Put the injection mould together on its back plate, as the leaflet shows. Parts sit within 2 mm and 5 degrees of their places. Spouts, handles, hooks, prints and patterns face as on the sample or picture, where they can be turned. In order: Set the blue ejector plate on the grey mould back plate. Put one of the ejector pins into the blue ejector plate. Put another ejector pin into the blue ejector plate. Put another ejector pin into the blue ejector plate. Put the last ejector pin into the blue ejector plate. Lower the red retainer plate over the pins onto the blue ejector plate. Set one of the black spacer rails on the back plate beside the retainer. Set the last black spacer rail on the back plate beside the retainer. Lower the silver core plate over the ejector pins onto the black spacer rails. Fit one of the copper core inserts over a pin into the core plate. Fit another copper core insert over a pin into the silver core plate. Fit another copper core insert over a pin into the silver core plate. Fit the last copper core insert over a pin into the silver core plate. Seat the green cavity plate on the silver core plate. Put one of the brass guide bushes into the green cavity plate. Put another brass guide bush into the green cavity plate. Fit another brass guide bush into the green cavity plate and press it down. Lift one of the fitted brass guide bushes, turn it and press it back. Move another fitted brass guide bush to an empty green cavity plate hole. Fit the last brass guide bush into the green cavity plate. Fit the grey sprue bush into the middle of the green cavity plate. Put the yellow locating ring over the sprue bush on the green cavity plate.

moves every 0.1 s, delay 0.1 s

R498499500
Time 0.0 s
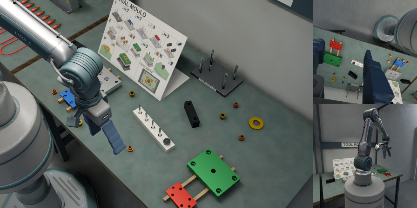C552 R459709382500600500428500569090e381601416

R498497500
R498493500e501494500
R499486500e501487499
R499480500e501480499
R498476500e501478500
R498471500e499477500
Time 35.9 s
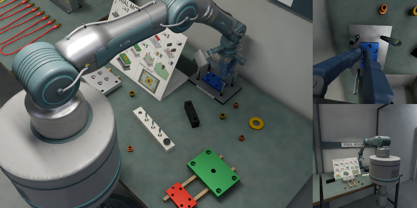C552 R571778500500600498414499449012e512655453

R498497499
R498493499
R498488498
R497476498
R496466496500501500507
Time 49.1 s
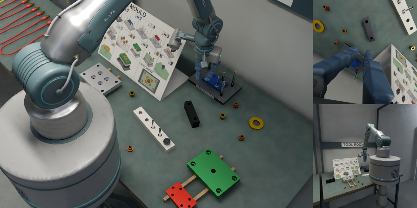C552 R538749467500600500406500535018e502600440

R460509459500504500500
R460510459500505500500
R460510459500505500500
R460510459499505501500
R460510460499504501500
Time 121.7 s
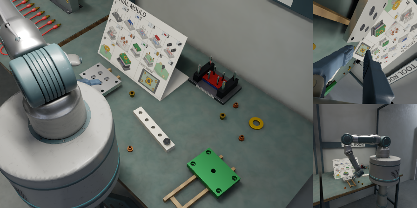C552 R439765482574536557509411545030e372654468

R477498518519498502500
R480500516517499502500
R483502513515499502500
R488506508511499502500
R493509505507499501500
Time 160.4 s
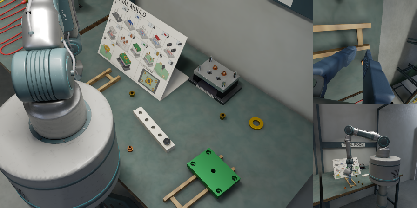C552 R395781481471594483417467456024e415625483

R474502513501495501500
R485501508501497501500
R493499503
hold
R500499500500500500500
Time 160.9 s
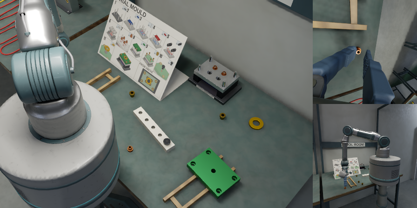C552 R387782485471594482420466451024e409627482

R500499499
hold
hold
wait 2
R502499498
hold
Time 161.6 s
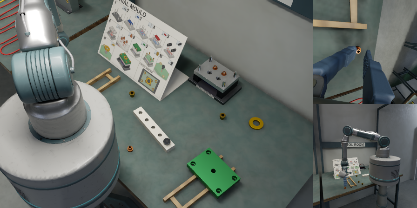C552 R387782485471594482420466451024e409627482

hold
R500499498
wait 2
R500501499
R499504500
R499508501
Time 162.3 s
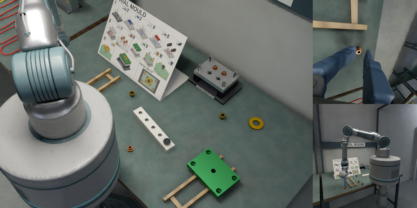C552 R387783486471594482419466451024e409628483

R498511500501501500500
R499512500
R499511499
R500509499500500500500
R500506499
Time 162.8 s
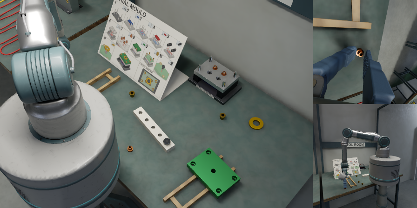C552 R387789486471594482419466452024e408634484

hold
hold
hold
R500499498500500500476
hold
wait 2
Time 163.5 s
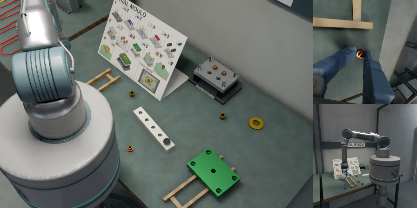C552 R387789486471594482419466452016e408634484

hold
hold
hold
hold
R500495498
R500491498
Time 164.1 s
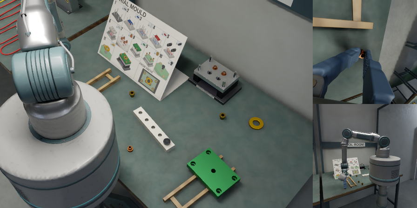C552 R387789486471594482419466452014e408634484

R501483498
R504478497
R512477494500502500500
R522480491500504500500
R536484487500506500500
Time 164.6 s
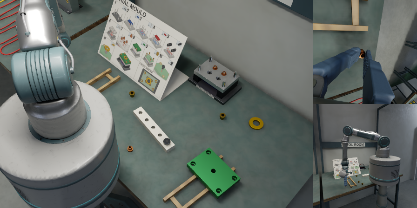C552 R391780485471594483418466454014e413625483

R547488485500508500500
R554490484500509500500
R556491485500509500500
R557491486500509499500
R557491487500510499500
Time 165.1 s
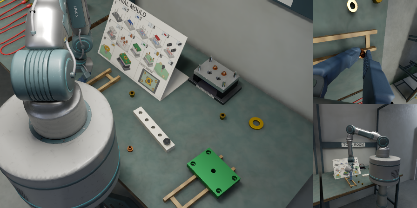C552 R417775478468594488412466467014e438619483

R557491489500510499500
R558491490500510499500
R558491491499509499500
R558491491499510499500
R558491493500510499500
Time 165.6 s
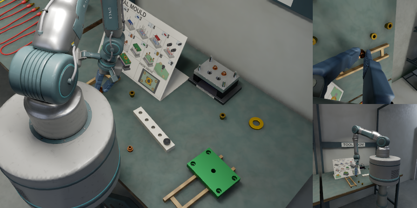C552 R446770474466594493408466483014e467615475

R558490494500510499500
R558490495500509499500
R558491495500509499500
R558491496500510500500
R558490497499510500500
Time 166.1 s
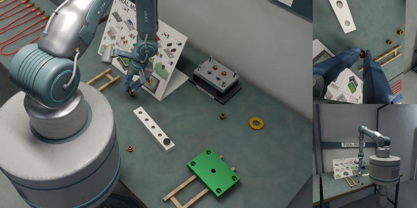C552 R479766472465594500406465501014e489611461

R558490498499510499500
R558491498500510499500
R557491499500510499500
R558490500500510499500
R558490501500509499500
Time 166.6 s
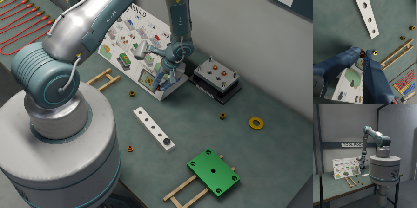C552 R505762472466594505407466515014e503611448

R557490502500510500500
R556490503500510500500
R556490504500510499500
R556491505500509499500
R556490506500510499500
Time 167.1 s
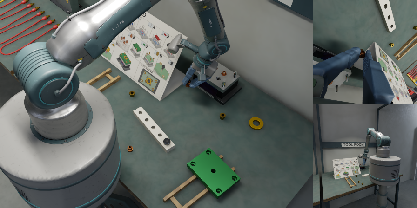C552 R534758474467594511411466531014e513616439

R556490508500510499500
R556490510500510499500
R556490513500509499500
R553490518501509499500
R539493528501507499500
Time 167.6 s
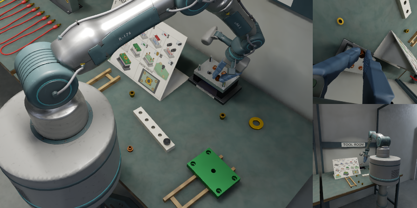C552 R564753480470594516418466546014e520629435

R521496536500505499500
R498503535500501499500
R481510527501498499500
R478518515501497500500
R485521507
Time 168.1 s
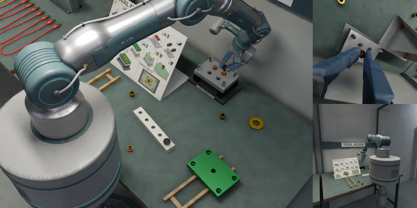C552 R564758494470594516418466547014e518639442

R493522502500499500500
R497519501
R498514499
R499508499
hold
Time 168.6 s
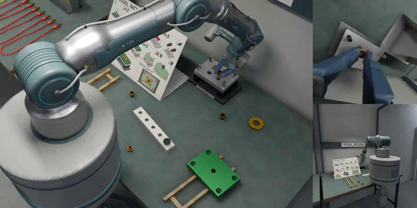C552 R563766495470594516418466546014e519646443

hold
R498498500
hold
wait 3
R497498500
hold
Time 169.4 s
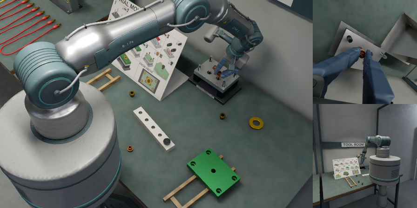C552 R563766495470594516418466546014e519646443

hold
hold
R499499500
R499500500501500499500
R499502500
R499503500501500498500
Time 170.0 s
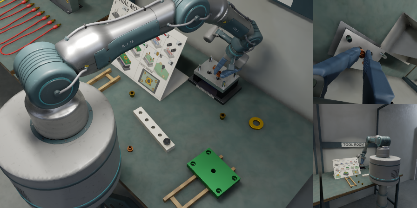C552 R562766495471594517418466546014e519646443

R499504500
R499505500
R498506500
R498507500
R498507499
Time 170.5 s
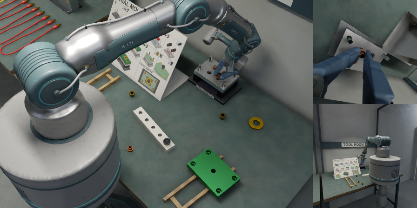C552 R563770495472594517417467546014e519648444

R499506499
R499504499
R499505499
hold
hold
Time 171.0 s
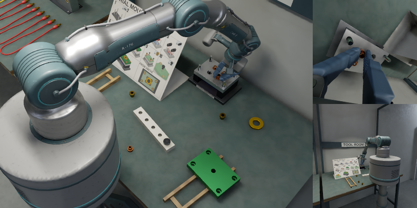C552 R563771495472594518417467546014e519650444

R499504499
R499501499499500499500
R499499499499500498500
R498496500
R498493499
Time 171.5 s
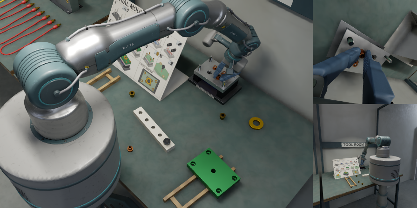C552 R563771495473595517417468546014e518649444

hold
hold
hold
R499499500
hold
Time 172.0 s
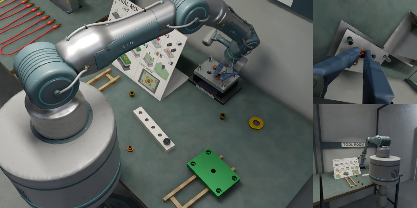C552 R563770495473595517417468546014e518648444

R499501499499500500500
R499502499
R498503499
R498503500
R498503500500500499500
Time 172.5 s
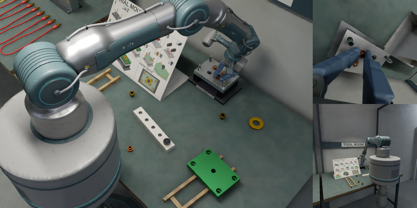C552 R563772495473595516417469546014e518650444

hold
R499500499
hold
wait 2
R498499500500500500510
R498499500500500500503
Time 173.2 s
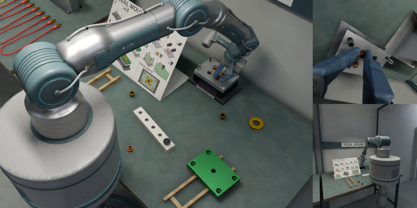C552 R563773495473595516417469546014e518650444

hold
hold
hold
hold
hold
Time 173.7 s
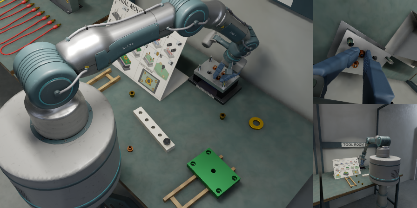C552 R563773495473595516417469546016e518650444

hold
R499494499
R499487499
R498475499
R495467497500501500507
R488469489
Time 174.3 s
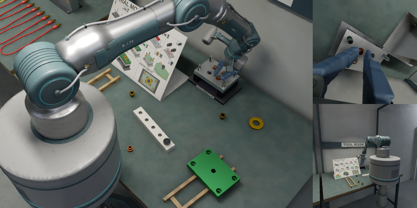C552 R562765495474595516417469547017e518642444

R480479480500502500500
R472492470500503501500
R466501462500504501500
R461507457500504501500
R460508456500504501500
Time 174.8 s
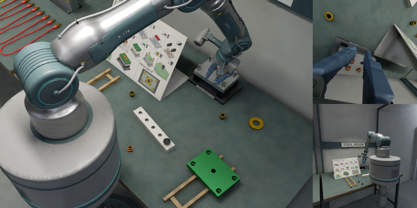C552 R549761479474595518420468551024e516623438

R459508456500504501500
R459508456500504501500
R459509456499504501500
R460509456499504501500
R460509455500504501500
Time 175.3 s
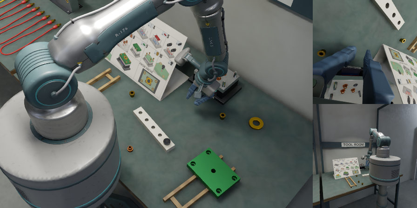C552 R529766457474595520424468557024e517615430

R460509455500504501500
R459509455500504501500
R459509456500504501500
R459509456500504500500
R460509457499504500500
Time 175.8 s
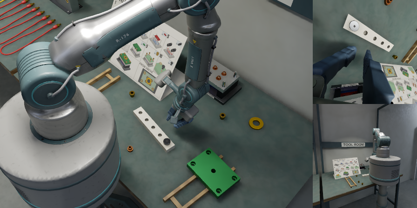C552 R509771434475594523429466562024e522615419

R462508460499504500500
R467507465500503501500
R476506475500502500500
R485503484
R491501493499500500500
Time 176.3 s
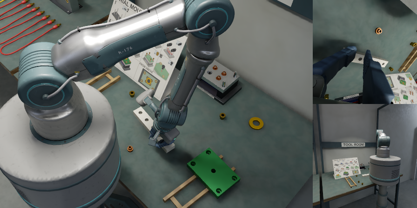C552 R496774419476594524433466565024e528620407

hold
hold
hold
hold
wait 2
R499500501
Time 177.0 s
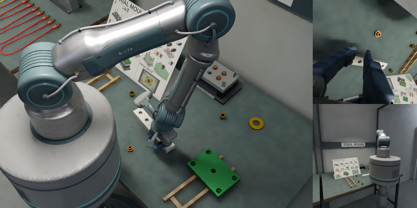C552 R495774418475594523433466566024e528620407

hold
hold
hold
B499501500
B494507500
B484519500
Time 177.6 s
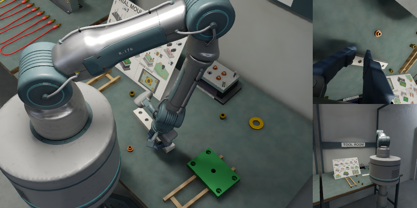C552 R495775419475594523433466566024e527621407

B474531500
B468537500
B470535500
B477527500
B488514500
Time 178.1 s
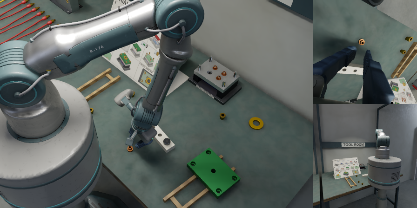C552 R474774420475594523432466565024e506621409

hold
hold
hold
hold
hold
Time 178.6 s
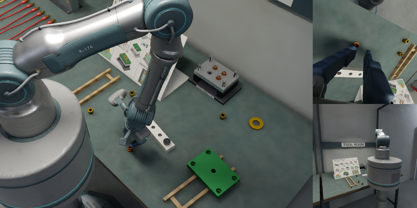C552 R472775420475594523433466566024e505621409

hold
hold
R499501500
R498503499
R498508498
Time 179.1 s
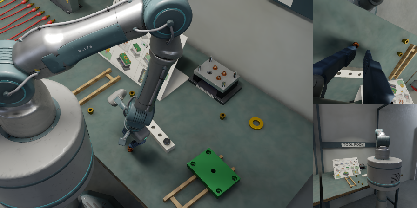C552 R472775420475594523432466565024e505621409

R499511498
R499512498
R500510499
R499507499
R499504499
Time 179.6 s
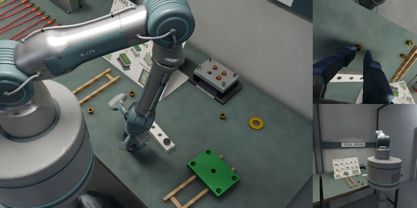C552 R472780419475594523433466566024e507627408

hold
hold
hold
R498502500
R498505500
R498508500
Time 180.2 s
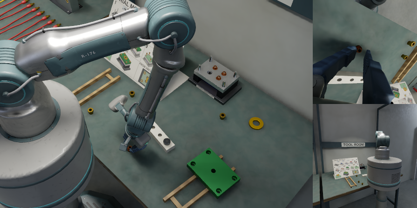C552 R472782419475594523433466566024e508629408

R498510500
R498512500
R498512500
R499509500
R499505500
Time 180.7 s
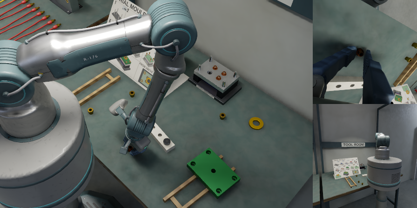C552 R472788419475594523433466565024e509635408

hold
hold
hold
R498500500500500500476
hold
hold
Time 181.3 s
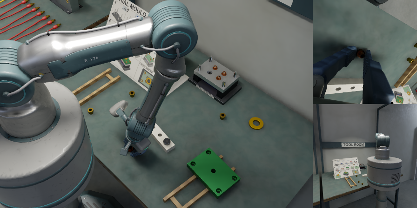C552 R472789419475594523433466566021e509636408

R499499500
hold
hold
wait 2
R498495500
R499490500
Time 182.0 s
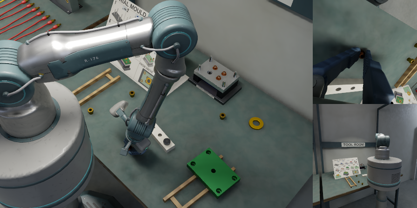C552 R472789419475594523433466566014e509635408

R500483500
R502478501
R512476505
R522478510500501500500
R535482516500502500500
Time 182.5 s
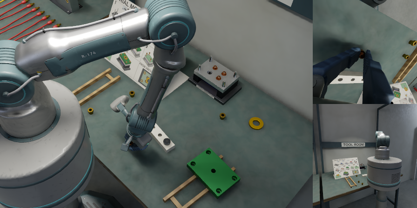C552 R476780420475594523433466566014e506624409

R544484521500503500500
R550486525500504500500
R550486527500504500500
R549486530500504500500
R548485532500504500500
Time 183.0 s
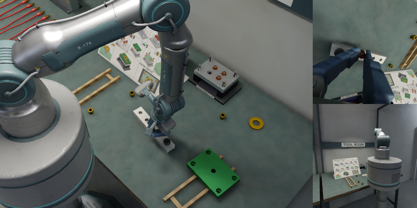C552 R500773432476594524437466569014e502618414

R546485535500504500500
R544486537500504499500
R542486539501504499500
R541486541501504499500
R539485543501504500500
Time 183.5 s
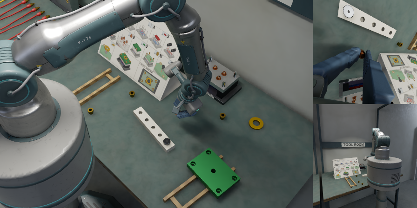C552 R523767451478594526441466573014e500619422

R536486545500504500500
R533486547500504499500
R531486549501504499500
R528486551501504499500
R527486551501504499500
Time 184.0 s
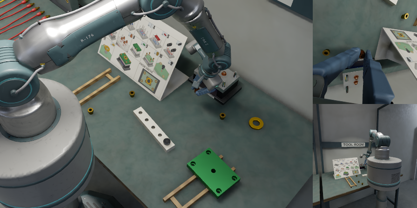C552 R541760474479594527446466577014e499627432

R524486552501503499500
R521487552501503499500
R517492547501503499500
R512498539501503499500
R507508525
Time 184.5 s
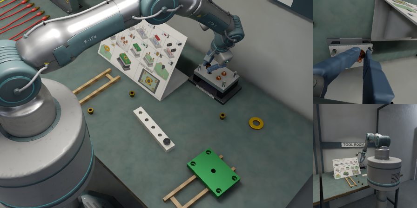C552 R553755500482594528450467580014e497641442

R503516514
R500520504
R499519501
R499514499
R498509499
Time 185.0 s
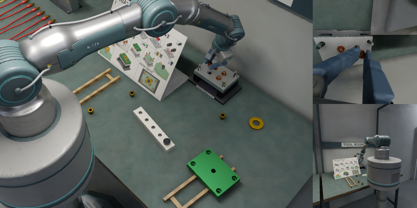C552 R555764505482594529451466581014e497653444

hold
R498500500
hold
hold
R498498499
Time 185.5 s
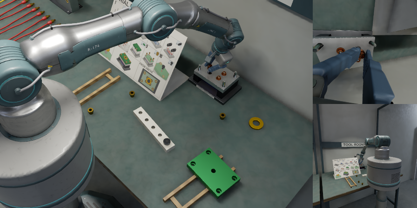C552 R555766505482594529451466581014e497654444

hold
R499499498499501499500
R499502497
R499503497499501498500
R499504497
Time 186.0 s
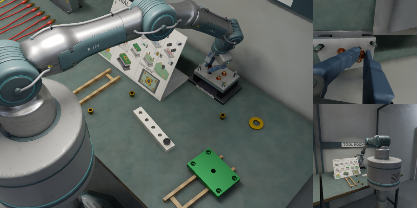C552 R555767504484595528452468581014e497654444

R499504499
R498506499500500499500
R498506500
R498506500
R498506499
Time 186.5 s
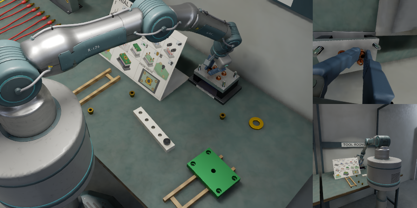C552 R555771504485595528451469582014e497656444

R498505499
R498503499
R498502499
hold
hold
